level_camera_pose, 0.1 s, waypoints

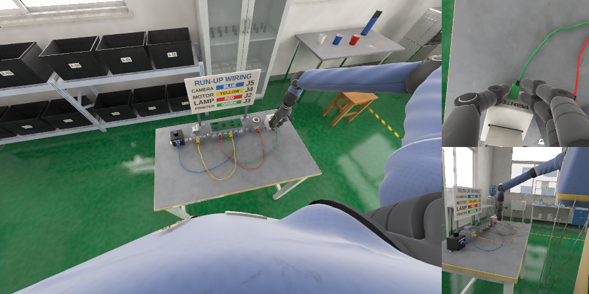R 392 818 685, -4 100 -1, -91 -4 -42, 21, tips 0 -23 177, 15 20 178, -15 20 178. Camera 879, 0 85 53, 100 0 0
R598704421496600499409496458021t500500500i500500500m500500500

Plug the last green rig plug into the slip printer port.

R598703421496600499409496458021t500500499
